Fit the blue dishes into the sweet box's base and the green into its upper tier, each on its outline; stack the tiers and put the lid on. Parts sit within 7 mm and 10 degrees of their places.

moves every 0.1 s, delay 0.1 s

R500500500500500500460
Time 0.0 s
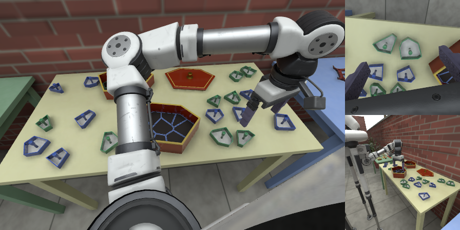C549 R564586324500600500409500459110e476544331 E475550

R501501503500499500460
R501503508500496500460
R503507518500492500500
R505511529500487500500
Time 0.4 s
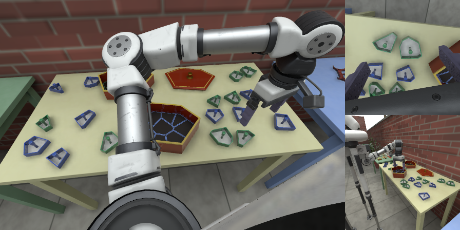C549 R565587327500600500411500454099e476544332 E475550

R507517537500483500460
R507523542500480500460
R507529543500480500460
R508533544500480500472
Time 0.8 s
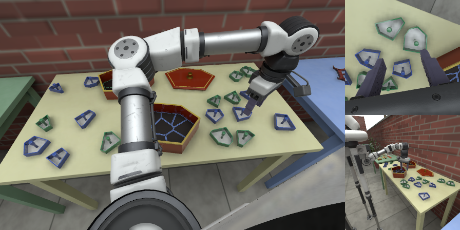C549 R567596343500600500426500433041e479548333 E475550

R508537544501480500500
R508539544501480500500
R508539543501480500500
R508538544501480499500
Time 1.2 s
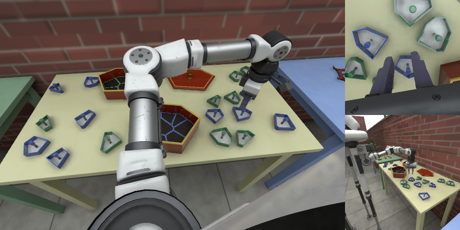C549 R571611361499600500447499415028e485555336 E475550

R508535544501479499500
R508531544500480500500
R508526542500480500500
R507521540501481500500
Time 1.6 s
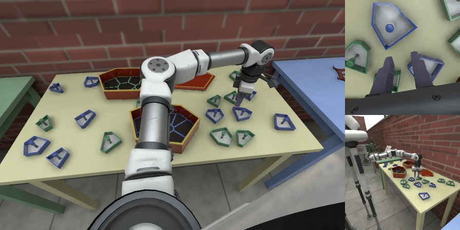C549 R574624378500600499473499404028e494563337 E475550

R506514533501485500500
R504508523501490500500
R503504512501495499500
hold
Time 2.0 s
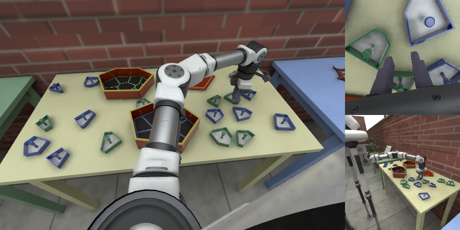C549 R575628388500600500489500401028e501566337 E475550

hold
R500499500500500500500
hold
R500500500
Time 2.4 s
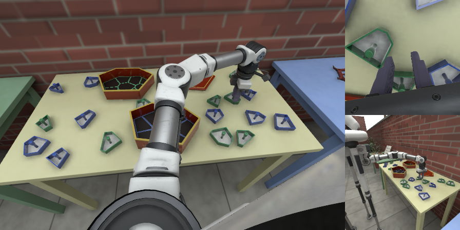C549 R575628388500600500489500401028e501566337 E475550

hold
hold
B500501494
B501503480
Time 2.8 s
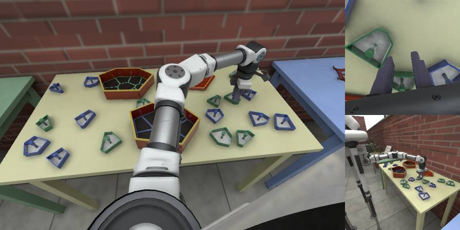C549 R575628388500600500489500401028e501566337 E475550

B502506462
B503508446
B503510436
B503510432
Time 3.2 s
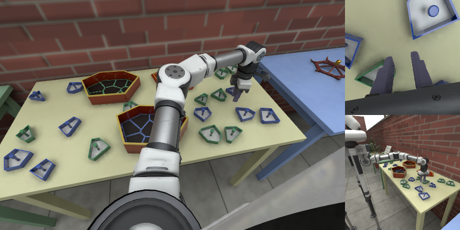C549 R575628388500600500489500401028e501566337 E475550

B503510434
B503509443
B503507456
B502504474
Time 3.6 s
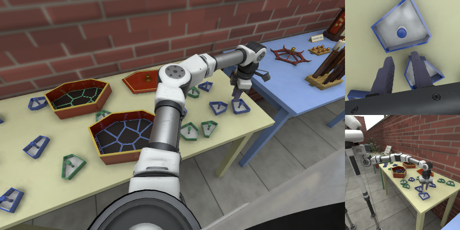C549 R575628388500600500489500401028e501566337 E475550

hold
hold
hold
hold
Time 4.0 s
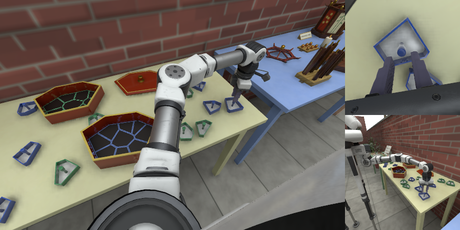C549 R575628388500600500489500401028e501566337 E475550

hold
E507500
E529500
E559500
E584500
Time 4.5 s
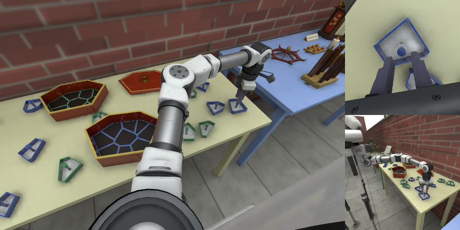C549 R588628381500600500481500402028e510566337 E480550

E590500
E573500
hold
hold
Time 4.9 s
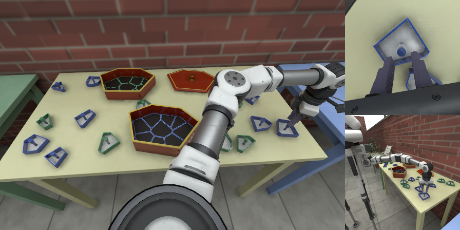C549 R631628346500600500451500413028e543566328 E499550

hold
hold
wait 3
R500502500
R501504500
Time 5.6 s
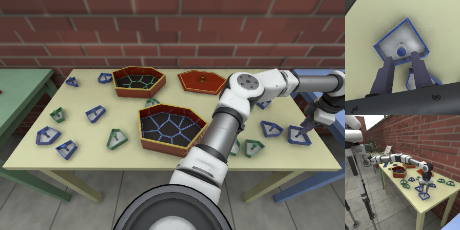C549 R634628343500600500449500414028e545566327 E500550

R502512499
R503518498
R503518498
R502512499500500500472
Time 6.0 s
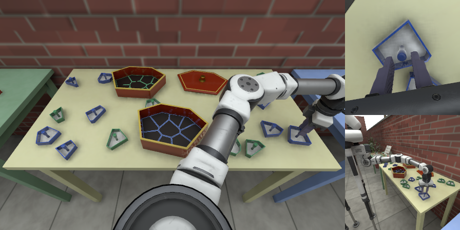C549 R634632342500600500449500414028e546568327 E500550

R501507500
R500504500
hold
hold
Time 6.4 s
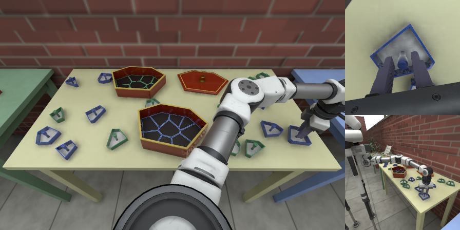C549 R635636342500600500449500414025e546570327 E500550

hold
hold
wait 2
R500494500
R500487500
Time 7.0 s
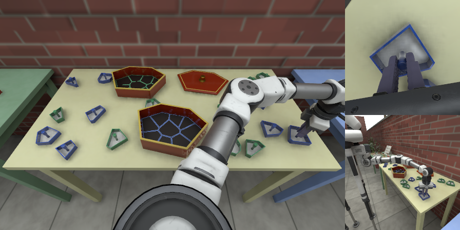C549 R635635342500600500449500414014e546570327 E500550

R499474500
R495463500500501500500
R484455501500502500500
R471454501500504500500
